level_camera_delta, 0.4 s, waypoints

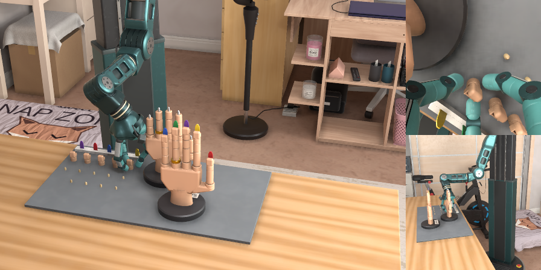R -201 913 1508, 0 100 0, -100 0 -1, 27, tips 0 -22 153, 19 11 152, -19 11 152. Base. Camera 1792, 0 48 88, 100 -1 0

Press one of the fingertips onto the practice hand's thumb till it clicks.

R500504500500500500494t500505500i497499500m503498500 B500500500
